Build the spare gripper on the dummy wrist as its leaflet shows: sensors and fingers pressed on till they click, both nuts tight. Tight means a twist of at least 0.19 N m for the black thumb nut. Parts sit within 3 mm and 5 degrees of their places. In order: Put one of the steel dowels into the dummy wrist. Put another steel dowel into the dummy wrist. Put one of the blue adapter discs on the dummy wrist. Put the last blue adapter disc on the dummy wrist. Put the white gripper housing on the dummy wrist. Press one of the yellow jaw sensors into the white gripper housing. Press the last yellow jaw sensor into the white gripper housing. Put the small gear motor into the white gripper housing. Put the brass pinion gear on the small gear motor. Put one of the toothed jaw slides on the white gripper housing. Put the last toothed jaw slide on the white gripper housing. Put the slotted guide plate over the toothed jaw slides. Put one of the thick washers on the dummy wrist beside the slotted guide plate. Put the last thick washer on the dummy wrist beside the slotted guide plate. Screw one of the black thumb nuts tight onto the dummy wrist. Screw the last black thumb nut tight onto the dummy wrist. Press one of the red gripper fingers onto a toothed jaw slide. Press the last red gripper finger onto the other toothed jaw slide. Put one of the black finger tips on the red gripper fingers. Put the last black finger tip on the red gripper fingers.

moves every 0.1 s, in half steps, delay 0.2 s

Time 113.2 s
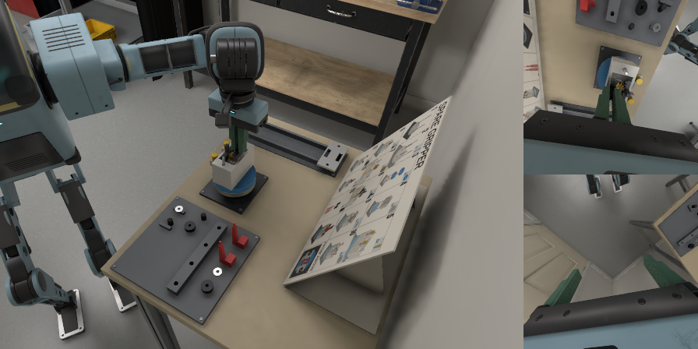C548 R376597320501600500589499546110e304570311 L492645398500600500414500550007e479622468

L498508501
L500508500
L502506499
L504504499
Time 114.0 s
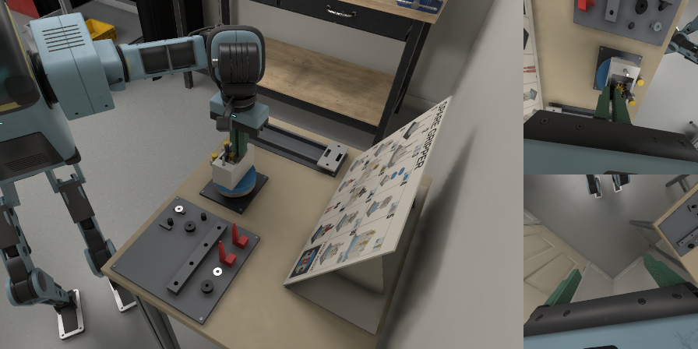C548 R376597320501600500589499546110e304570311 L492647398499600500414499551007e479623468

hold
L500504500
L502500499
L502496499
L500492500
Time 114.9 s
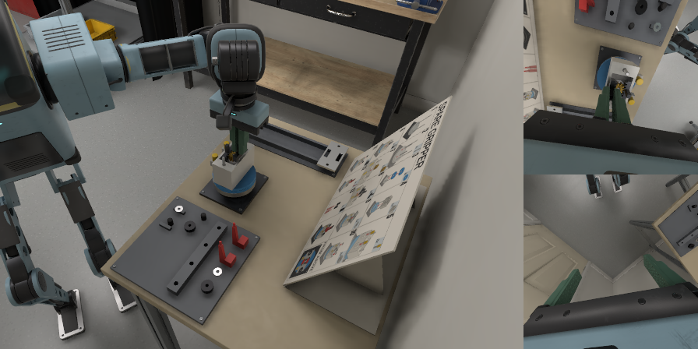C548 R376597320501600500589499546110e304570311 L492646398499600500414499551007e479622468

L499502503
L499504503
L500504500
L501504497501500502500
L504502499
L502504499
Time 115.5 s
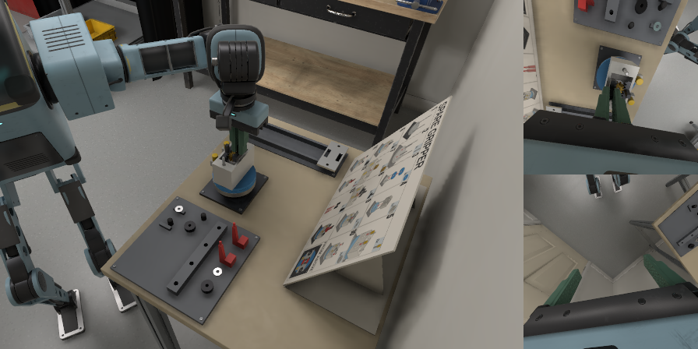C548 R376597320501600500589499546110e304570311 L492647398499600500414499551007e479623468

L500506500
L500506500
hold
hold
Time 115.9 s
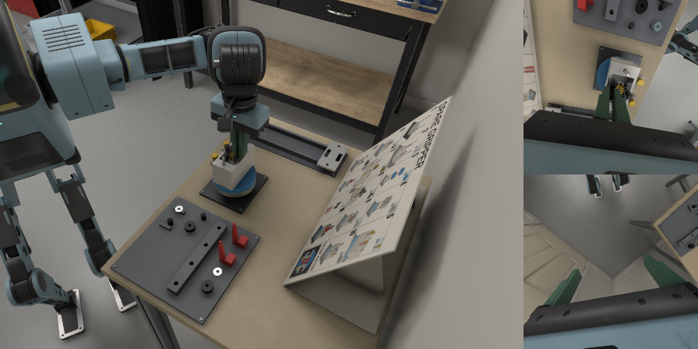C548 R376597320501600500589499546110e304570311 L492648398498600500414498551007e479623468

hold
L500506500
L500512500498500501500
L500512500
L500508500
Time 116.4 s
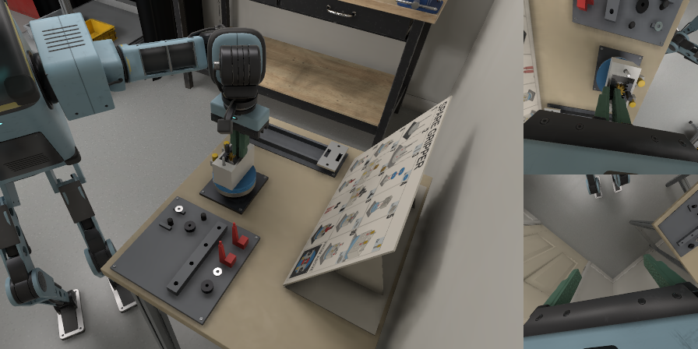C548 R376597320501600500589499546110e304570311 L492649398498600500414498551007e479624468

L500504500
hold
hold
L500502500500500500510
hold
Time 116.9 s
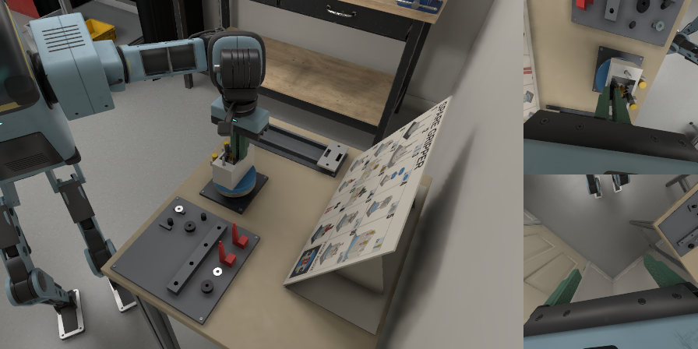C548 R376597320501600500589499546110e304570311 L492650398498600499414499551007e479625469

hold
hold
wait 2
L500482500501498497512
L503466503501498496500
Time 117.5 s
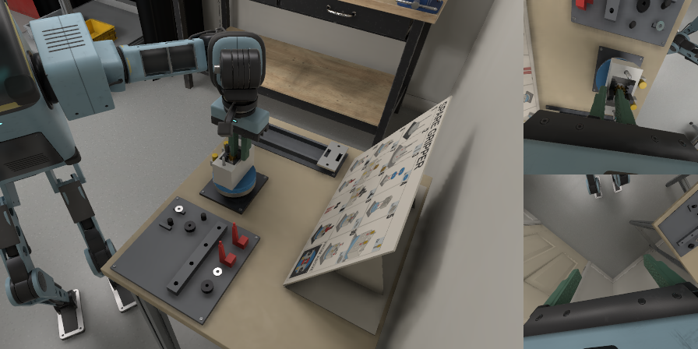C548 R376597320501600500589499546110e304570311 L492650398498600499414499551017e479625469

L525460511
L553468521
L582498532
L600530541
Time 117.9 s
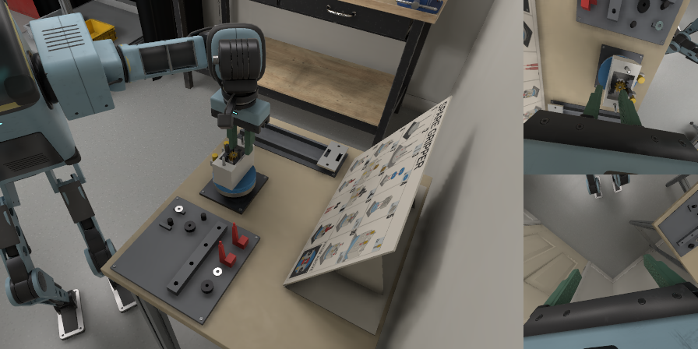C548 R376597320501600500589499546110e304570311 L496644400500600500414500550029e479622468

L608548547
L610550546
L608552547
L609552544501502497500
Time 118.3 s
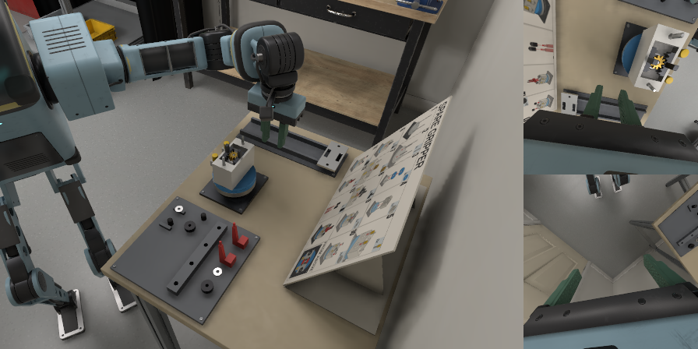C548 R376597320501600500589499546110e304570311 L517649408500600499414500550029e479624469

L609552544
L607552543
L590550538499500498500e516446453
L568546528e514468451
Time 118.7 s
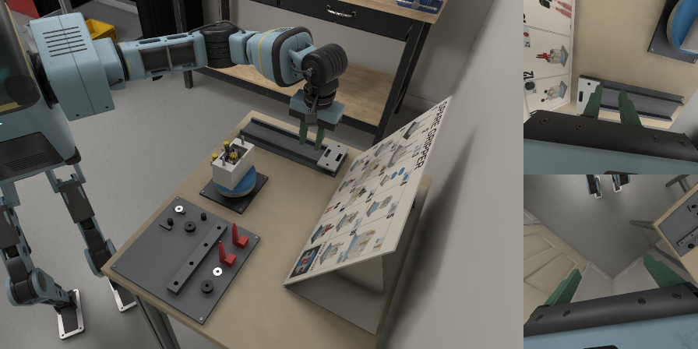C548 R376597320501600500589499546110e304570311 L540660418500600500414500551029e481615464

L538540515e510492467
L516528503
L504516501
hold
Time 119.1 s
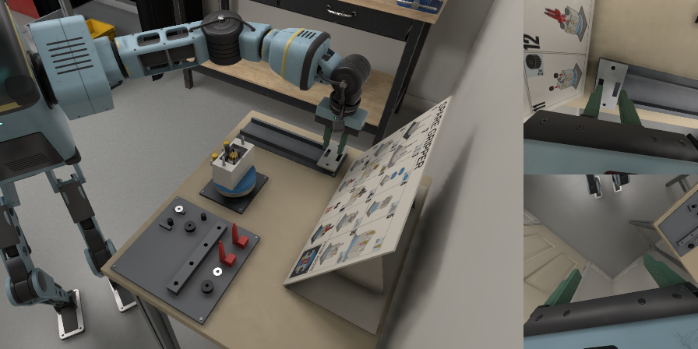C548 R376597320501600500589499546110e304570311 L553669423500600500414500551029e483611457

hold
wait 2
L500500500500500500533
hold
hold
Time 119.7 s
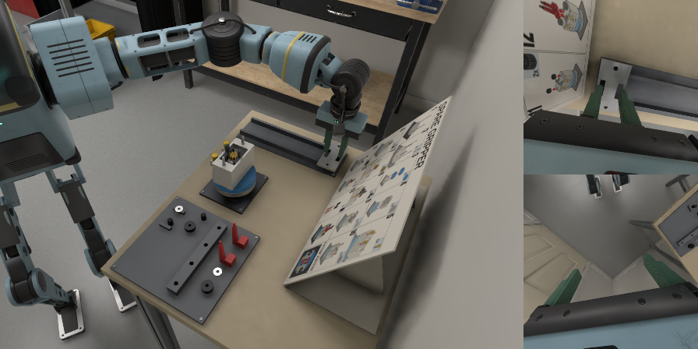C548 R376597320501600500589499546110e304570311 L553671423501600500414501551029e483611457

hold
hold
hold
hold
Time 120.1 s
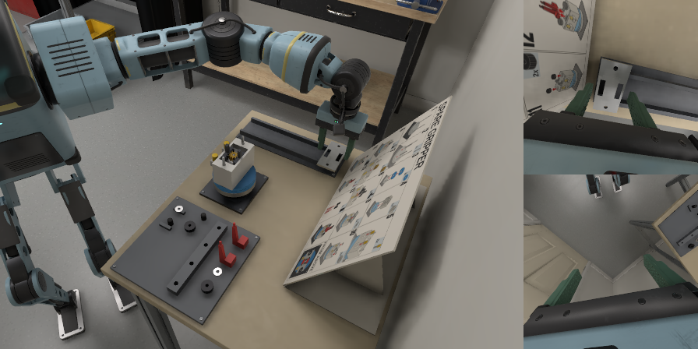C548 R376597320501600500589499546110e304570311 L553671423501600500414501551062e483611457

L501508497
L501516497
L502518499
L501514502
hold
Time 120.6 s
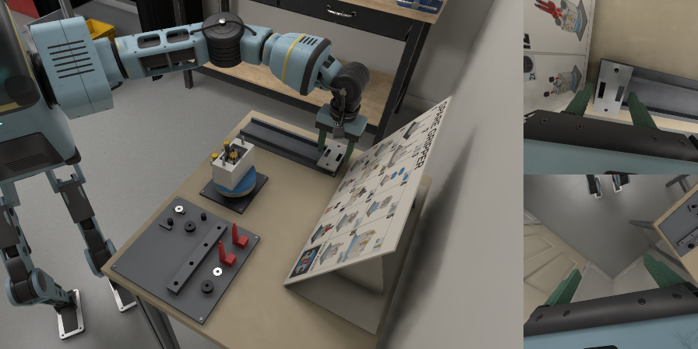C548 R376597320501600500589499546110e304570311 L553673423501600500414501551062e483611456

L500502500
hold
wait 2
L500500500500500500477
hold
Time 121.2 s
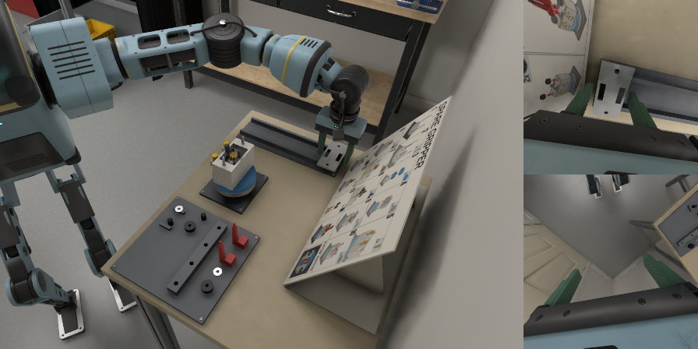C548 R376597320501600500589499546110e304570311 L553674423501600500414501551062e483612456

hold
hold
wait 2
L500484500
L497464499502500499500
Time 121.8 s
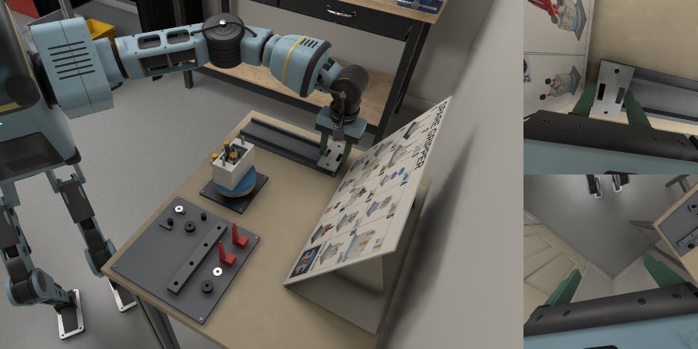C548 R376597320501600500589499546110e304570311 L553674423501600500414501551049e483612456

L488442495
L477424493
L455416485
L431420476
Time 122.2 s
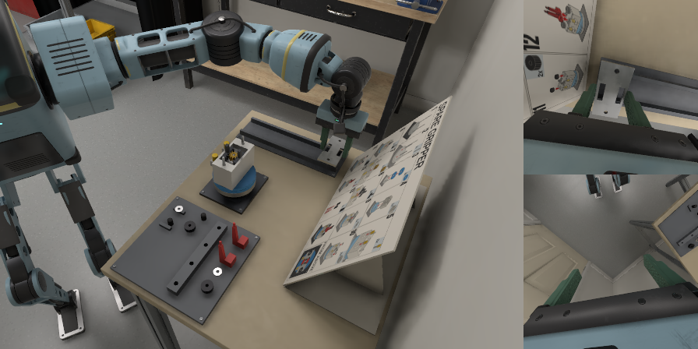C548 R376597320501600500589499546110e304570311 L552665422501600500414501551049e482610459

L414434469
L405448468
L412464470
L424478474
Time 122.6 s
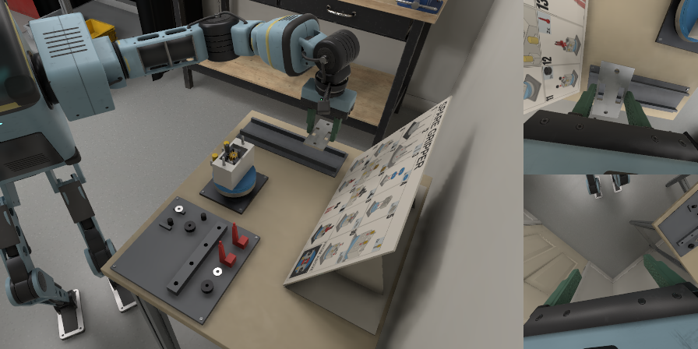C548 R376597320501600500589499546110e304570311 L536649417502600500414502551049e480618467

L431486476
L441488479
L451490485
L457492485
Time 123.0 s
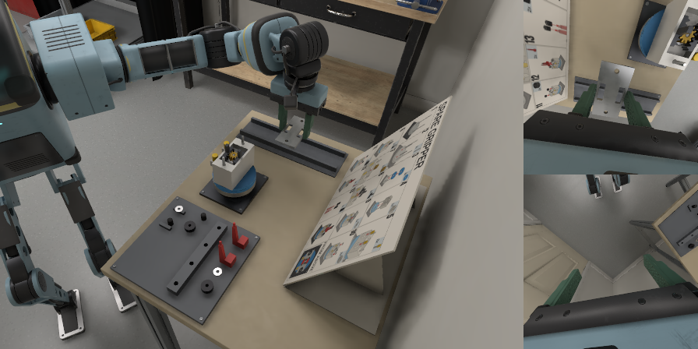C548 R376597320501600500589499546110e304570311 L520644411502600500414501551049e479622469

L459492484500500500500
L459492484
L448490481
L431486476
